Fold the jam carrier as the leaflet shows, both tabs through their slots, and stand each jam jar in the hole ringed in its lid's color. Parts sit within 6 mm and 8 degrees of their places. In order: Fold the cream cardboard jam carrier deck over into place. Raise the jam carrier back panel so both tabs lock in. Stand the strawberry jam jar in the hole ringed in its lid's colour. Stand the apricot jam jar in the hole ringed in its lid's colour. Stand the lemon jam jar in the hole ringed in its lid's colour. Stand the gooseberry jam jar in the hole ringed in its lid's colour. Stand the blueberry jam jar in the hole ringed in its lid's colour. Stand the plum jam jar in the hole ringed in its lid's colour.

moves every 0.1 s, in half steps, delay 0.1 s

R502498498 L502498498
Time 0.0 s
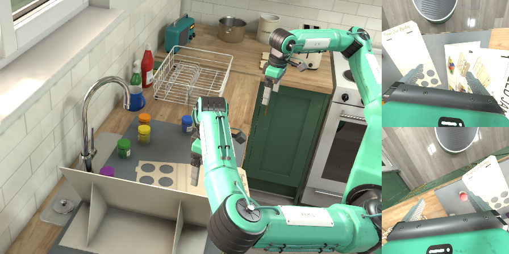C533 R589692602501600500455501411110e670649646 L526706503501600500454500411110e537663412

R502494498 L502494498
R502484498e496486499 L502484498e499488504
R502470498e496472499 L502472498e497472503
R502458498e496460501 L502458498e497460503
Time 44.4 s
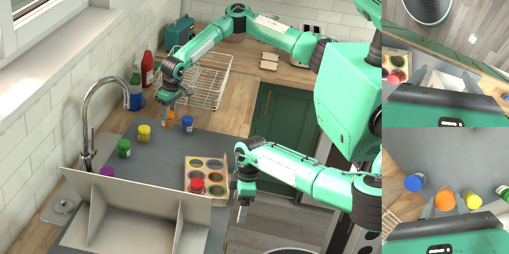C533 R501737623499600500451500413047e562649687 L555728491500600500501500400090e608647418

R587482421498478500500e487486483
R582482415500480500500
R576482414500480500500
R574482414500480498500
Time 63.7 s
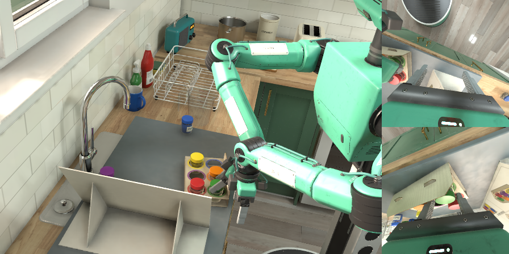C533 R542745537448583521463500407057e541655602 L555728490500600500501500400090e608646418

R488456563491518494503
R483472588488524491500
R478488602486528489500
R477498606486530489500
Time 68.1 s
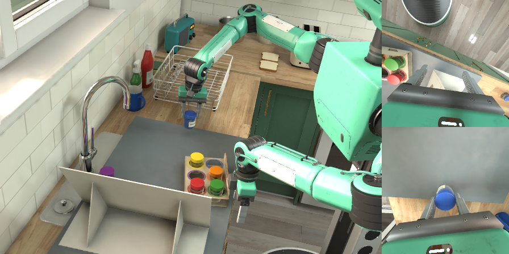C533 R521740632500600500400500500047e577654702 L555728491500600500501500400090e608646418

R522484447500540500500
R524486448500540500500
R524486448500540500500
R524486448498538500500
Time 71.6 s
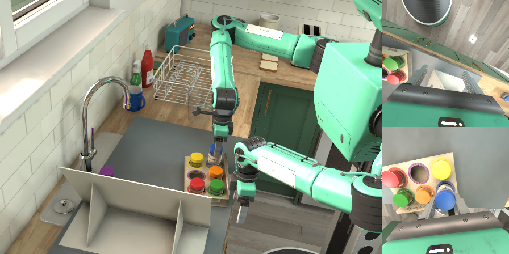C533 R544737573500600500499500600047e547654662 L555728490500600500501500400090e608647418

R508524500
R504528501
R502528500
R502530500
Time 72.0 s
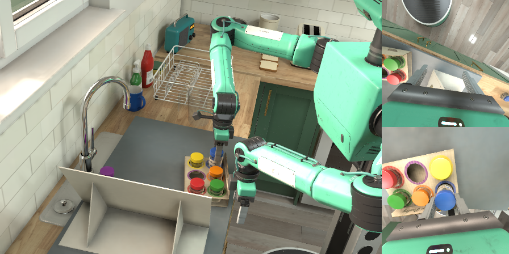C533 R545742572500600500499500600047e546656661 L555728490500600500501500400090e608646418

R502528500
R502526502500500500510
R502514502
hold
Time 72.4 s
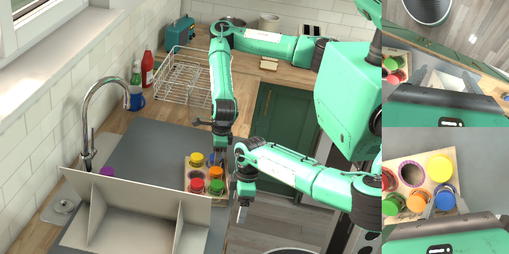C533 R545748572500600500499500600050e546660660 L555728490500600500501500400090e608646418

R502498500
R502496500
R502478500
R500458500500502500500
R483450494496514499500
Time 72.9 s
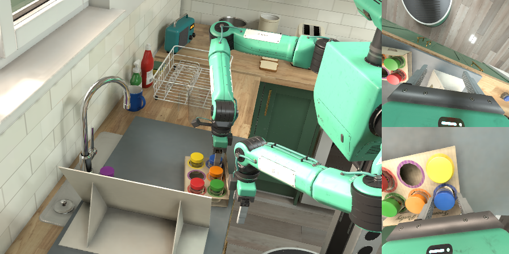C533 R545747573500600500499500600057e546660661 L555728490500600500501500400090e608646418

R464456488493524496503e501482504
R450470485489532494500e500490500
R447488482489534494500
R447496482489536494500
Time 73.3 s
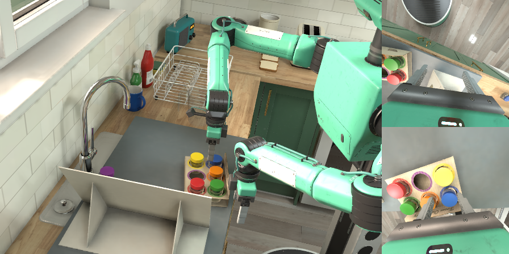C533 R538739570502600495515505599060e547656662 L556728490500600500501500400090e608646418

R447496480489536494500
R447496482489536494500
R447496482487534495503
R445496482489534495500
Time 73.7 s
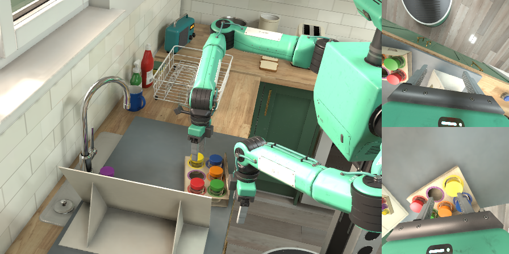C533 R525738566505599485543511589061e546659661 L555728490500600500501500400090e608646418

R445496482489536495500
R445496482489536494500
R445494482487536493500
R443494481489536495500
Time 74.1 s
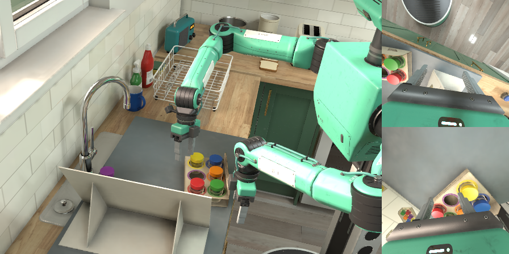C533 R514738562505597477563515576063e546661659 L555728490500600500501500400090e608646418

R445496482489534495503
R445494482489534495500e494508480
R444496484489536494500e491508474
R444496484489536494500
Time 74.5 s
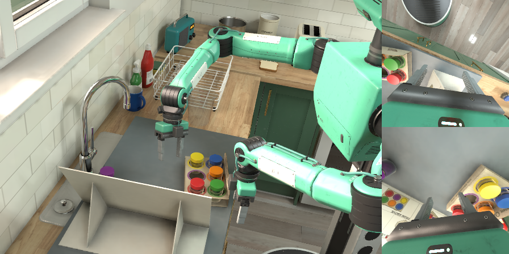C533 R502737558502595468581517556066e544664656 L555728490500600500501500400090e608646418

R444496484489536495503
R445494482489534495500
R443494481489534495500
R442494483489536495500
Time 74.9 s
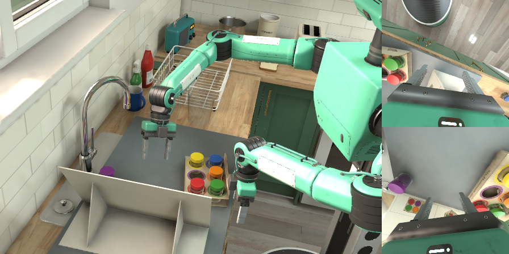C533 R489737554497592461594516531069e543666651 L555728490500600500501500400090e608646418

R444494484489536494500
R442494483487536493500
R444496484489534495503
R444496486489536495500
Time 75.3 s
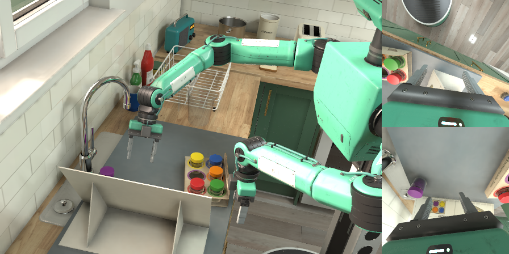C533 R476736550490589455599513504069e542668645 L555728490500600500501500400090e608646418

R442494483489536495500
R442494483489536495500
R442494485489536494503
R444494486489536494500
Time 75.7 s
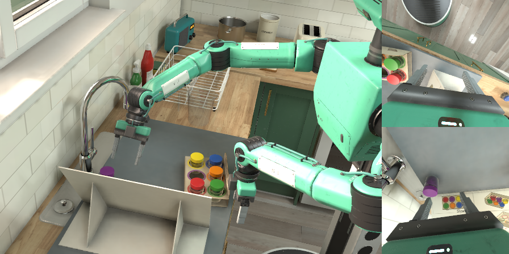C533 R464736546482586452597508477072e540670636 L555728490500600500501500400090e608646418

R446494486489532495500
R457496489491526496500
R471496494494520499500
R486496499498512500500
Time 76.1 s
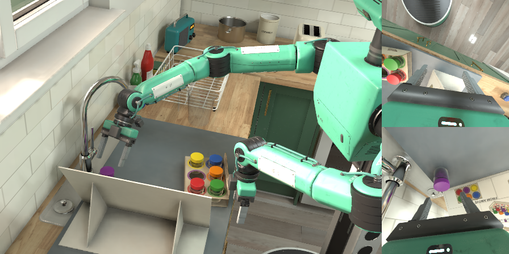C533 R452736543475583451589501455075e540672626 L555728490500600500501500400090e608646418

hold
hold
hold
hold
hold
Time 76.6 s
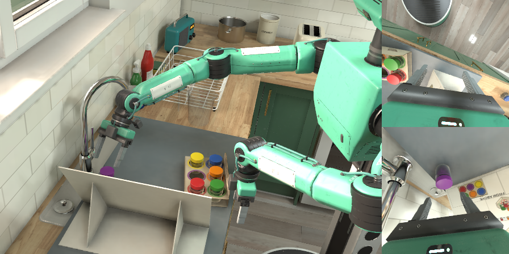C533 R449735543472583452587500450075e540671624 L555728490500600500501500400090e608646418

hold
R505496503
hold
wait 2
R504514499
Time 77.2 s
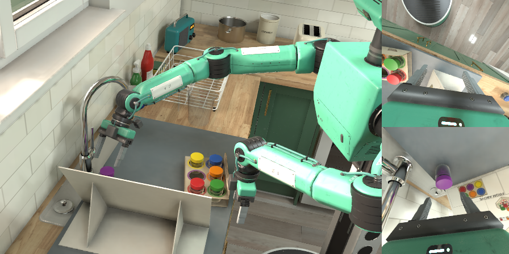C533 R450735543472583452587500450075e540671624 L555728490500600500501500400090e608646418

R505530497
R505544497
R502544498
R504542499
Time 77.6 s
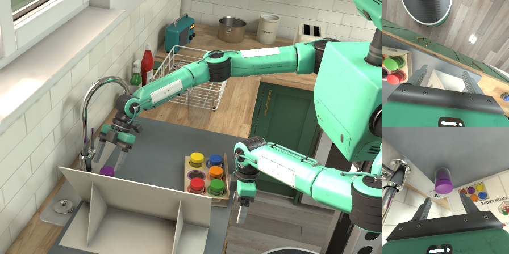C533 R450742542473583452587500450075e541676621 L555728490500600500501500400090e608646418

R502532502
R503520503
hold
hold
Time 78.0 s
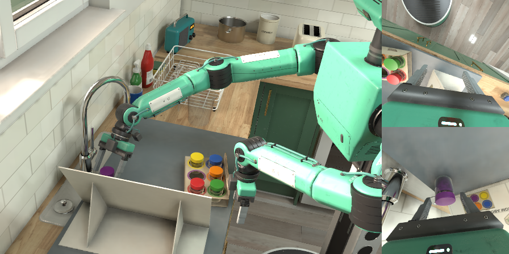C533 R450749542473583451587500451075e541679619 L555728490500600500501500400090e608646418

R503496503500500502461
hold
hold
hold
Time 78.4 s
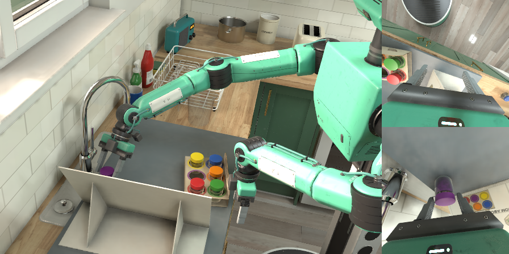C533 R450749542472583451587500451048e541679619 L555728490500600500501500400090e608646418

R504492501
R506474501
R510454500500496500500
R528448496500484500500
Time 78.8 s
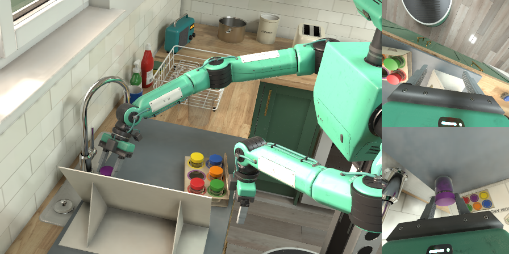C533 R450747542472583451587500450047e541678620 L555728490500600500501500400090e608646418

R547456492500472500500
R556468488500464500500
R556480488500460500500
R559488484500460500500
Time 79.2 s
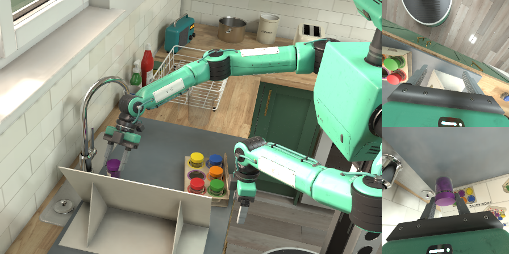C533 R457738540481583448594501466047e540674627 L555728490500600500501500400090e608646418

R558490486500462500500
R560488486500462500500
R560488488500460500500
R557486490500460500500
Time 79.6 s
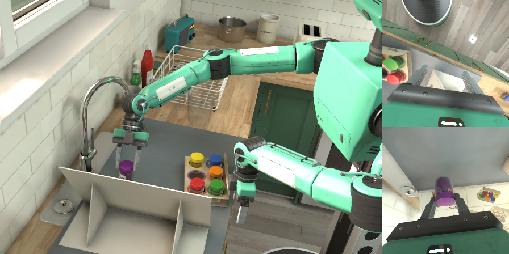C533 R469737537496583444600501494047e541675629 L555728490500600500501500400090e608646418

R557488494500462500500
R558488496500462500500
R558488498500462500500
R555488502500462500500
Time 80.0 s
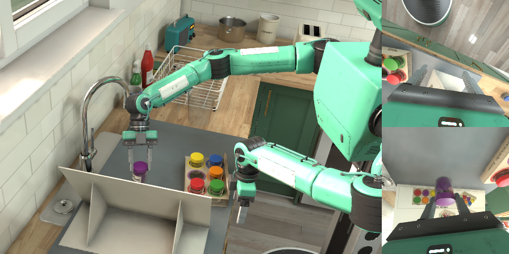C533 R481735535512583446597501523047e541675630 L555728490500600500501500400090e608646418

R554488504500462500500
R556488506500460500500
R555488510500460500500
R552488513500462500500
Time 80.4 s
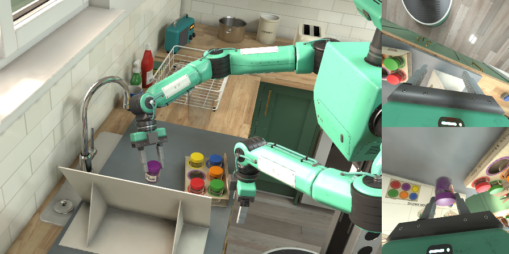C533 R492733535527583451587501550047e541675631 L555728490500600500501500400090e608646418

R554488516500462500500
R553488520500462500500
R553488522500462500500
R552488524502462500500
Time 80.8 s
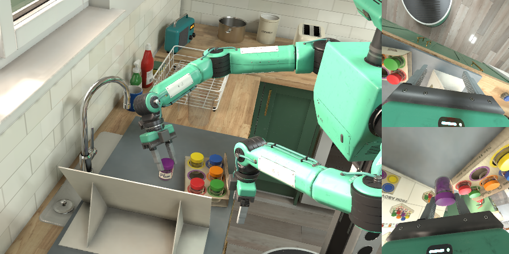C533 R503731538540583461569501572047e541674632 L555728490500600500501500400090e608646418

R551490528502462498500
R549488529500462498500
R550488531500462500500
R550490531500462500500
